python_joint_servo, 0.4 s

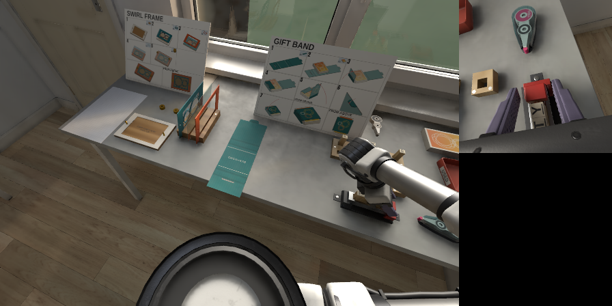R joints 102 102 -114 113 -124 92 133, 451 -485 55, -31 -64 -70, -90 44 0, 45. Torso joints 571. Base. Camera 244 -7 615, 61 -6 -79, -9 -100 0
arm.servo_j([1.777, 1.788, -1.998, 1.981, -2.158, 1.609, 2.322])
arm.gripper.move(0.045)
torso.move(0.571)
base.move(0.000, 0.000, 0.000)

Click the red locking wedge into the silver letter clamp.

arm.servo_j([1.777, 1.862, -1.895, 2.045, -2.052, 1.683, 2.321])
